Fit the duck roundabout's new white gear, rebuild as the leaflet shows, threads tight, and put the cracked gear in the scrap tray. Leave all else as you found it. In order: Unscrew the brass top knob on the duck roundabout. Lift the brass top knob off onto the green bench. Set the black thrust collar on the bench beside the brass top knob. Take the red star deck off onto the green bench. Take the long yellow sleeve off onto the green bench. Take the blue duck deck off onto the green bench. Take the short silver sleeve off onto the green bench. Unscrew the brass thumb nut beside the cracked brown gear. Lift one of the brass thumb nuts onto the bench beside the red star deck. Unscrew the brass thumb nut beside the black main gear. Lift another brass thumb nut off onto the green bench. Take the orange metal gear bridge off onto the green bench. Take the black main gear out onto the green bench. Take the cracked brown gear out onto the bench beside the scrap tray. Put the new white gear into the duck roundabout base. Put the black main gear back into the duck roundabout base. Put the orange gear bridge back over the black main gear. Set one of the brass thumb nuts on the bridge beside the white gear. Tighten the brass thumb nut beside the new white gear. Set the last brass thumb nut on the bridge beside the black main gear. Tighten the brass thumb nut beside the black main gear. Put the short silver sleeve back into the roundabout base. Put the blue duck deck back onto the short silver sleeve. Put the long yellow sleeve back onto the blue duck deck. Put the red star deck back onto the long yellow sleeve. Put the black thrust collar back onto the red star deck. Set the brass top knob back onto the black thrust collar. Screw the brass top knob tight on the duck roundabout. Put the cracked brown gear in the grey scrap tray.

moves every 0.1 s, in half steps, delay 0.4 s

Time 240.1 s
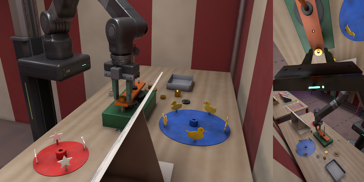C521 R489579430500600500597500475039e456458491

R500496503500388500500
R499496502500386500500
R499498502500386500500
R499498502500386500500
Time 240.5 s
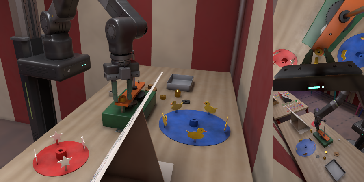C521 R489579431500600500583500555039e456458491

R499498502498386499500
R499498502498386499500
R499498502499386502500
R500498503499386502500
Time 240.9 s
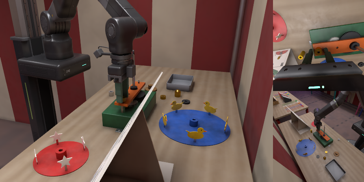C521 R489579430500600501515499599039e456458491

R500498503500386500500
R499498502500388500500
R499498502500388500500
R500498503500386500500
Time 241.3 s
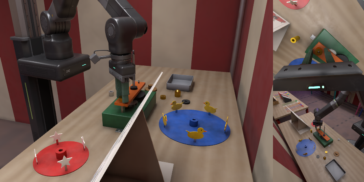C521 R489579430500600500437500577039e456458491

R500496503500386500500
R499496502500394500500
R499498502498432499500
hold
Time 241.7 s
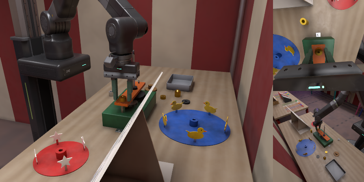C521 R489579430500600500400500505039e456458491

R498498503500496500500
hold
R499498502
R499498502500502500461
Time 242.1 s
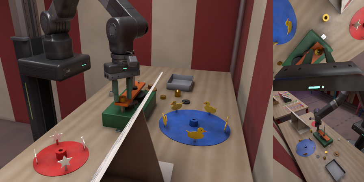C521 R489578430500600500415500447039e456458491

hold
hold
R500498503
R499498502500506500500
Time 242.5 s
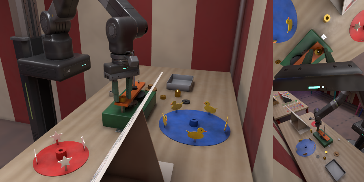C521 R489578430500600500415500447039e456458491

R499498502500546500500
R499498502500588500500
R499498502500610500500
R500498503498614499500
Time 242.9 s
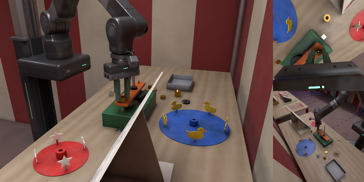C521 R489578430500600500414500448024e456458491

R500498503498614499500
R500498503500614500500
R500498503500614500500
R500498503498614499500
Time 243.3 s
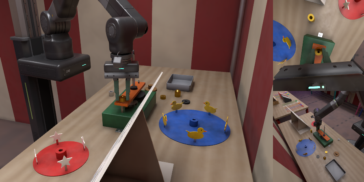C521 R489578430500600500402500518024e456458491

R500498503500612500500
R502498501500614500500
R502498501498614499500
R502498501498614499500
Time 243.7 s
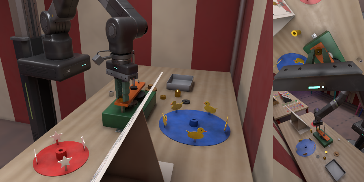C521 R489578430500600500448500585024e456458491

R502498501498614499500
R502498501498614499500
R500498500498614499500
R500498500498614499500
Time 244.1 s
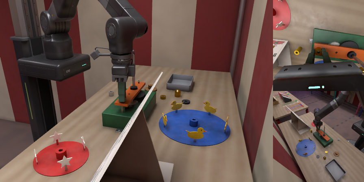C521 R489578431500600500528500596024e456458491

R500498500500612500500
R500498500500612500500
R500498500498614499500
R500498500498614499500
